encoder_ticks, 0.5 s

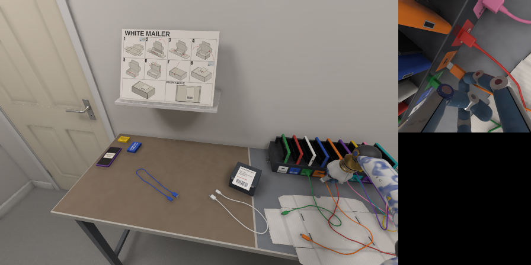R joints 63 81 84 61 103 -68 -7, 655 -323 55, 36 3 -93, -93 -7 -36, 11, tips 0 27 99, 7 3 143, -6 2 144. Torso joints 532. Base. Camera 26 165 721, 79 13 -60, 17 -99 0
2765,2973,3004,2745,3220,1273,1964,11,0,27,99,7,3,143,-6,2,144,532,0,0,2048

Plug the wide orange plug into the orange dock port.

2736,2980,2998,2708,3220,1270,1956,0,0,27,99,2,2,141,-1,2,142,532,0,0,2048
